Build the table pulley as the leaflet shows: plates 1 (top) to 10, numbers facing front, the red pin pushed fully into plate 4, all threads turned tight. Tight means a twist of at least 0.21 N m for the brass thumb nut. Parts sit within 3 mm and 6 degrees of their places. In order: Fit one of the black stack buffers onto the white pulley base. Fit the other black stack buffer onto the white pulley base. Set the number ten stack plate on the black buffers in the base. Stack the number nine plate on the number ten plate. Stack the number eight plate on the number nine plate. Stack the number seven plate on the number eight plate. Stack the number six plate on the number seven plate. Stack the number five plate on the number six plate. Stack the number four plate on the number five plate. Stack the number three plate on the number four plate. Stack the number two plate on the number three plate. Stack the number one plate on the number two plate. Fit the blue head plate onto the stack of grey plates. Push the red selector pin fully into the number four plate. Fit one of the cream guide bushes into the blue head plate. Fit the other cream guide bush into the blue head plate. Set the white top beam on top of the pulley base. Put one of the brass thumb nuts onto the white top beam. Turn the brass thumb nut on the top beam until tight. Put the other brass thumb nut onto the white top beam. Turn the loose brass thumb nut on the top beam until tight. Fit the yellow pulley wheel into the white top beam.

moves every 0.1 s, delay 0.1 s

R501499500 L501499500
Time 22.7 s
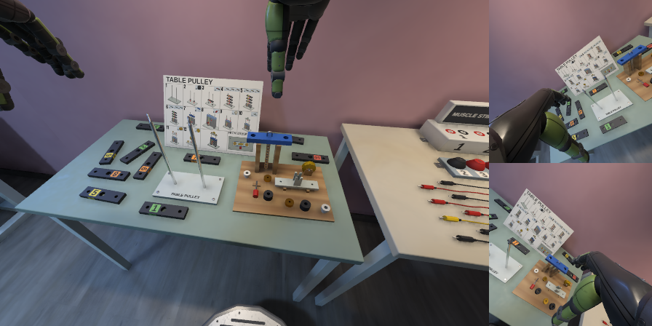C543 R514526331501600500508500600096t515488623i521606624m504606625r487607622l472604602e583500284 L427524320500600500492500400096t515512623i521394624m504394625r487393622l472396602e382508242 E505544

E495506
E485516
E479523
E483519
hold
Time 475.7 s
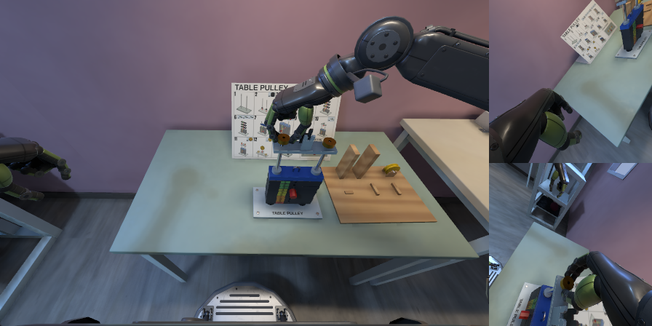C548 R524570333498600499404498529020t515529624i524565625m507563625r490543556l478542551e613535289 L402576305500600500458500409024t515480625i515426625m506457574r490460566l479461560e374532211 E500549

hold
Rt502516495i499492498m499492497
R501500499500500499500t503526491i498487497m499488495
R500502499501500498500t503528489i498486496m499487494
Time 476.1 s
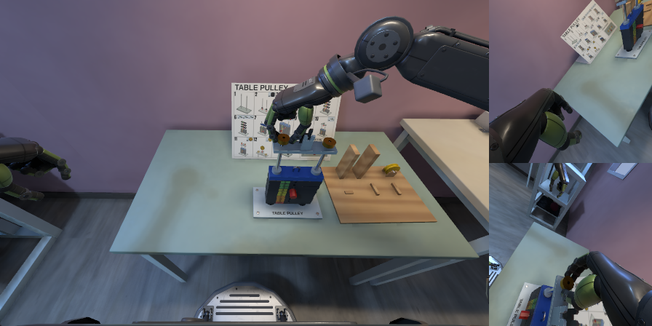C548 R524570333498600499404498529020t515529624i524565625m506563625r490543556l478542551e613535289 L402576305500600500458500409024t515480625i515426625m506457574r490460566l479461560e374532211 E500549

R499503499501500498500t503528489i498485495m500486494
R499503499500502498500t503526491i498486496m500487495
R499501499500511499500t502522493i499488497m500490496
R499500499500522500500t502519494i499490497m499491497e503487492
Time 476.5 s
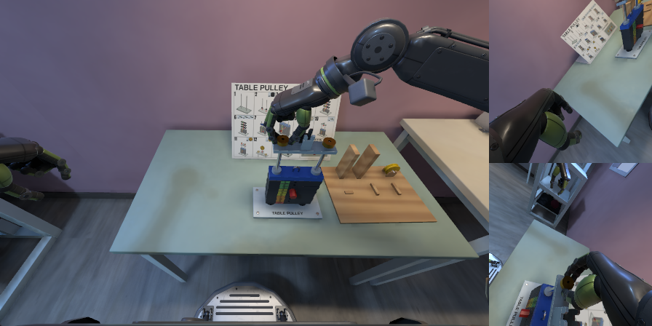C548 R524572333501600499405501532019t514529624i523564625m506562625r490543556l478542551e612533289 L402576305500600500458500409024t515480625i515426625m506457574r490460566l479461560e374532211 E500549

R500499498500533500500t502516496i499493498m500494498
R500499498500541500500t503512497i499496499m500496499
R499499499500545500500t503509498i499497499m500497498
R499499499500546500500t504507498i499498499l501500501
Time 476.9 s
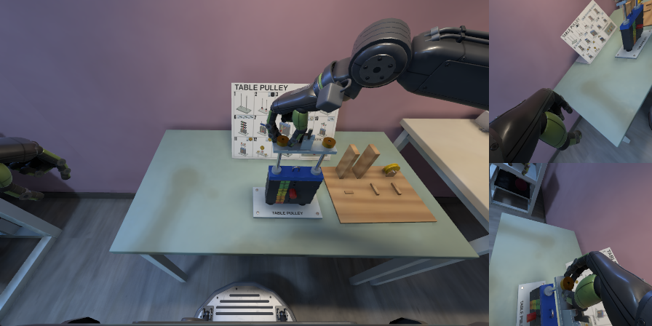C548 R524572333501600499433502574020t513528625i524564625m506563626r490543556l478542551e611525287 L402576305500600500458500409024t515480625i515426625m506457574r490460566l479461560e374532211 E500549

R499499499501548500500t504506499i499499500m500498499r500499502l501499502e474470509
R499499499501551500500m500497499
R498499500501553500500t504512498i500496499m500495499e455469516
R498499500500554500500t504513497i500494498m500494498
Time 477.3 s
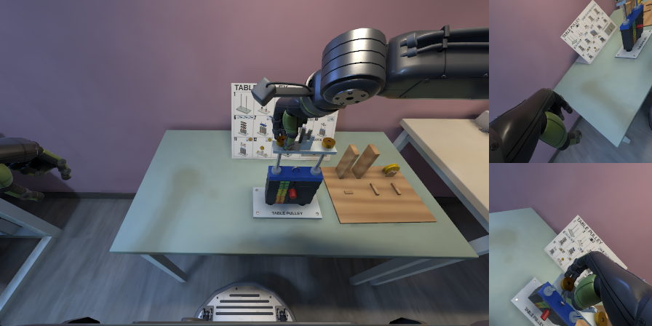C548 R524572332501600499489501599021t513528625i523565625m506563625r490542558l479541552e602516290 L401576305500600500458500409024t515480625i515426625m506457574r490460566l479461560e374532211 E500549

R499499500500550500500t503508498i500497499m500497499r500500499
R499499501501540500500t501501499i499500500m500499499e460486510
R499499501501523500500t500497500i499502500m500502500r500500499
R499499501500499500500t501496500i500505500m500504500r500500501
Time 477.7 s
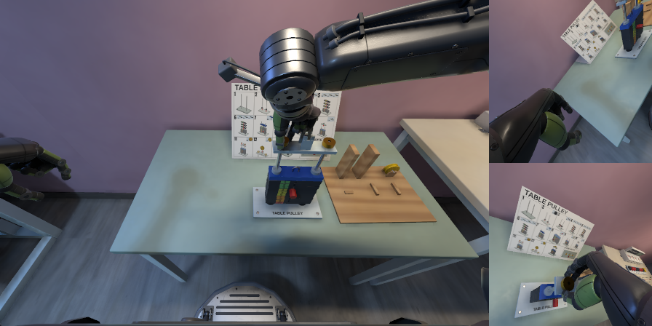C548 R524572332501600500559500581022t512527624i523565625m506564625r490542557l479541553e582507296 L402576305500600500458500409024t515480625i515426625m506457574r490460566l479461560e374532211 E500549

R500500500500478500500t502495500i500506500m500506500l500500501
R502500500500461500500i500504500m500505499r500500503l500498503
R503499499500450500500t501499500r500500504e547519485
R502499499500447500500i501500500m500501500l501499503
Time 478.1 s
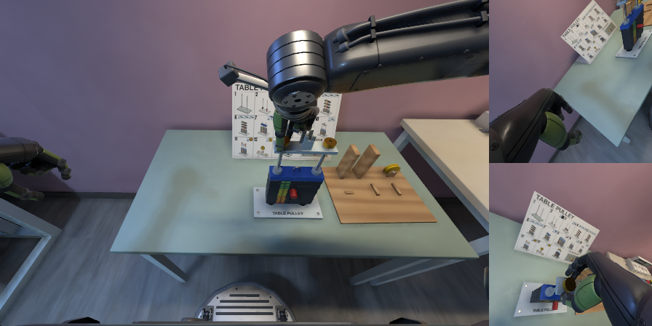C548 R524572333501600500533500594032t514523624i523570625m506570625r490542559l478541554e591510295 L402576305501600500458500409024t515480625i515426625m506457574r490460566l479461560e375532211 E500549

R501499500500448500500t501501500r500500503l501499503
R501499500500450501500e534528486
R501499500500452501500r500500502l500500502
R501499501500454501500r500500502
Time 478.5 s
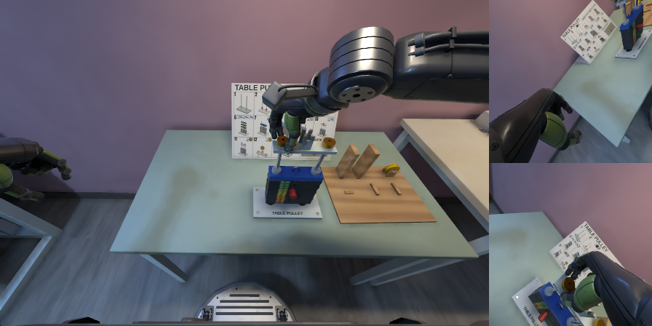C548 R524572332501600499457501590033t515523624i524570625m506571625r490542563l479539558e608521288 L402576305500600500458500409024t515480625i515426625m506457574r490460566l479461560e374532211 E500549

R501499501500456500500t500501500i500499500m500499500r500498503l500501502
R502499501500460500500t500505500i500496500m500495500l500500501e503529509
R501500500500467501500r500499501
R501500500500485501500t500505500i500495500m500495500
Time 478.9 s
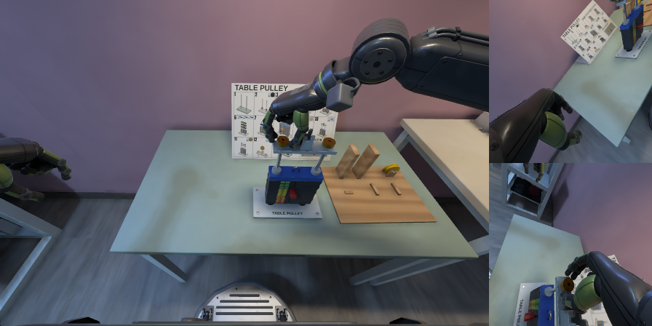C548 R524572333501600500411501546030t515524624i524569625m506569625r490540566l479539559e613532289 L402576305500600500458500409024t515480625i515426625m506457574r490460566l479461560e374532211 E500549

R501499500501509500500t500499500i500495500m500496500
R501499499500527499500t501508498i499498499m500497499r500500499
R500499499500538500500t502517495i499494498m500494497r500500497l501500498e500479492
R500500499500543500500t503525492i498491497m500491496
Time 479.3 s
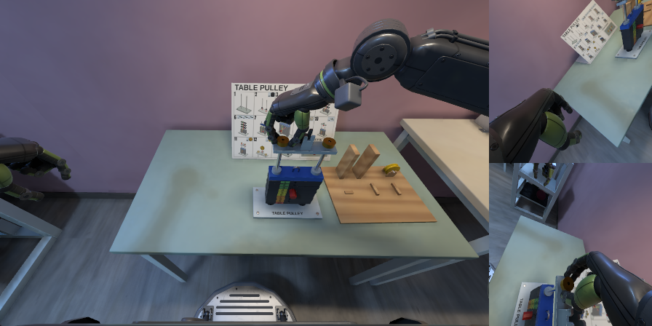C548 R524572332501600499418502557022t514527624i524565625m506564625r490540566l479539559e613530288 L402576305500600500458500409024t515480625i515426625m506457574r490460566l479461560e374532211 E500549

R500499500501545500500t504525492i498490497m500491496r500500497l501501497
R499499500501547500500t504524492m500490496r500500497
R499499500500550500500t504524492i498488497m499489496r500500497l501500497e468470513
R499499501500553500500t504523492i499489497r500500497l500500498
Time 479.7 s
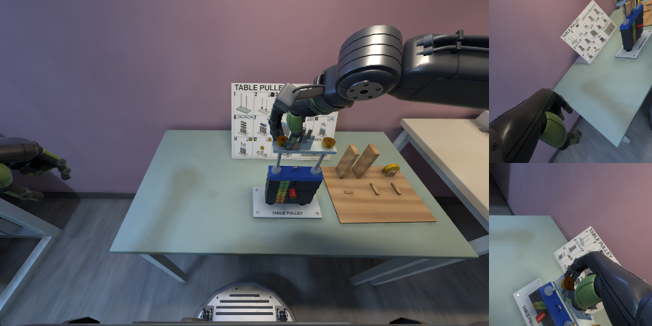C548 R524572332501600499472501596020t514529624i523564625m506564625r490540562l479540556e604519291 L402576305500600500458500409024t515480625i515426625m506457574r490460566l479461560e374532211 E500549

R499499501500553500500t505521493i499490497m499490496r500500497l500500498
R500499501500552499500t504517495i499493498m500493497l500500498e450477517
R500499501500544499500t502507498i499497499m500497499r500500501l501500500
R500499501501532499500t500499500i500501500m500501500l500500501
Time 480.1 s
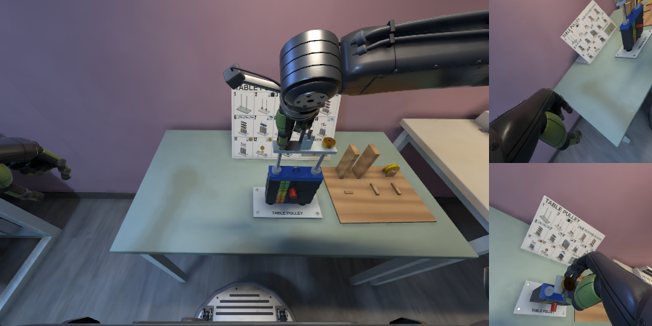C548 R524572332500600499539501592020t513529624i523564625m505563625r491540559l479540554e590512296 L402576305500600500458500409024t515480625i515426625m506457574r490460566l479461560e374532211 E500549

R500499500500509500500t500497500i500503500m500503500
R500500500500485500500t501496500i500505500m500505500l500500501
R501500500499465500500
R502500500499453500500i500502500e542515485
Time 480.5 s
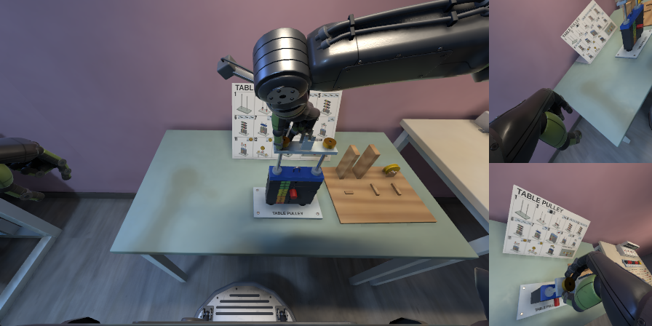C548 R524572333500600500547500588028t513525624i523568625m505568625r491540561l479540555e590512297 L402577305500600500458500409024t515480625i515426625m506457574r490460566l479461560e375532211 E500549

R502499499500448500500r500500501l501500501
R502498499501447500500t501499500i500501500m501501500r500500502l500500502
R501499500501449500500r499501503l500499502
R501500500500451500500t502499500r499501503l500500502e528525487
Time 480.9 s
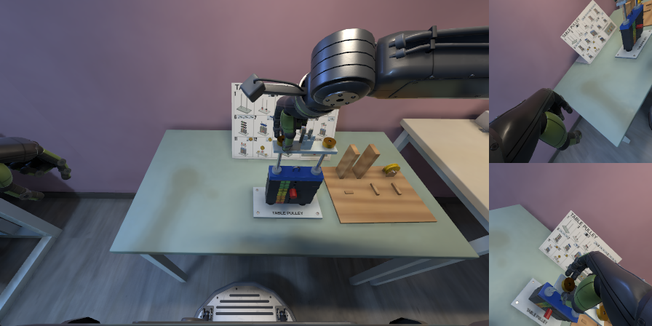C548 R524572333501600500473501596031t513524624i523569625m506569625r491540562l479539556e607523290 L402576305500600500458500409024t515480625i515426625m506457574r490460566l479461560e374532211 E500549

R501500500500454500500m500501500r500500502l500500502
R501499500500455501500r500500502
R501499501500457501500t500504500i500496500m500496500r500500502l500500502e504528507
R502499501500464500500
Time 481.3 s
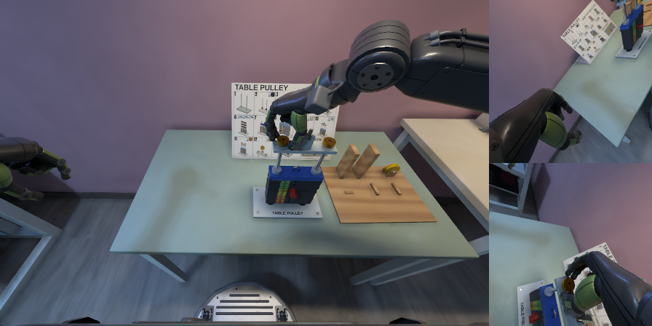C548 R524571332501600500418501558032t515523624i523570625m506570625r490540565l478539559e613533289 L402576305501600500458500409024t515480625i515426625m506457574r490460566l479461560e374532211 E500549

R502500500500473500500m500496500
R501500499500486500500t500503500i500496500m500496500
Rt500503500
Rt501507499m500497499r500500499l501500499
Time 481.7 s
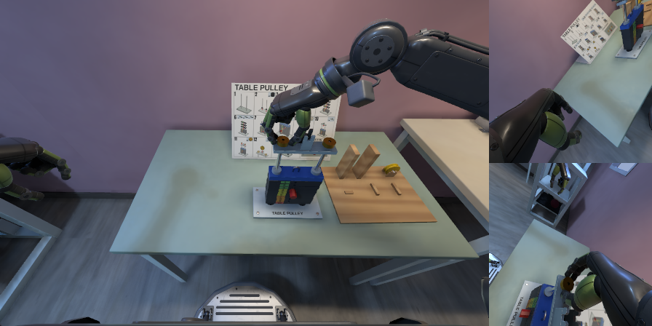C548 R524572332501600500404501528024t515526624i523566625m506565625r490541566l478539560e612537291 L402576305500600500458500409024t515480625i515426625m506457574r490460566l479461560e374532211 E500549

R501500500500500500500t502518495i499493498m500493497r500500497l501500497
Rt503527490i498488495m499489494
Rt502525491i499489496m499490495r500500497
R500499500500503500500t502525491i499487496m500489496r500500497l501500497
